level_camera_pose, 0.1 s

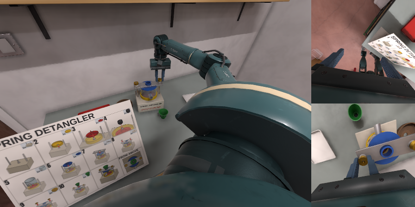R 24 365 639, -1 100 -1, -99 -1 -17, 25. L -482 162 9, 0 100 0, 63 0 78, 110. Base. Head -51 41. Camera 552, 0 66 75, 100 0 0
R506591410499600499401499483025 L379541252500600500563500578110 B500500500 E500500

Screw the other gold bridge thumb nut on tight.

R506592410499600499401499486020 E501500
